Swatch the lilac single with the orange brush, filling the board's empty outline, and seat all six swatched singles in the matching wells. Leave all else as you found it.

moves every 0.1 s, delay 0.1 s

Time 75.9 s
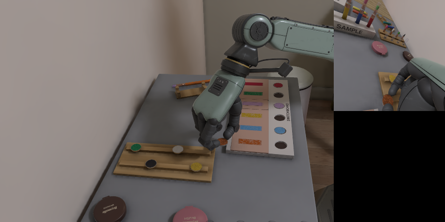C535 R523627391499600500423499436009t522535629i524574630m508552580r487550571e630589422

R548501502
R546501502
R542503502
R534505501
R523505501
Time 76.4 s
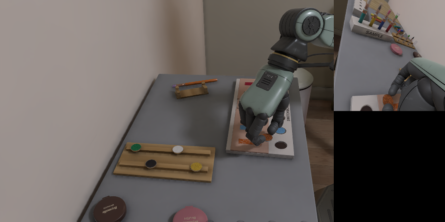C535 R548628391499600500423499436009t522536629i524574631m508553578r487550569e653592425

R512504500
R505503500
R501501500
hold
hold
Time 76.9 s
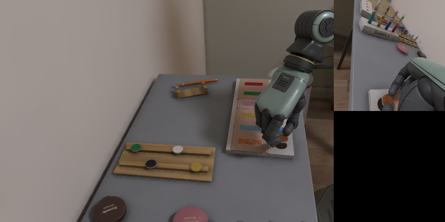C535 R553629391500600500423500436009t522536629i524574631m508553578r487550569e656592425

R500507500
R500513501
R500511501
R500506500
hold
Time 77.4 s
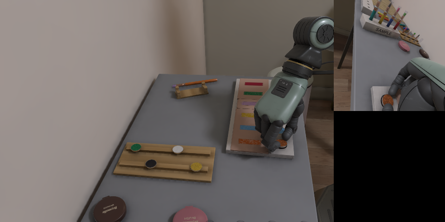C535 R553634391500600500423500436009t522536629i524574631m508553578r487550569e657592425

R500501500
hold
hold
Rt500503498i500497499r500501500
Rt500501500i500499500r500501500
Rt500499500i500501500r500499500
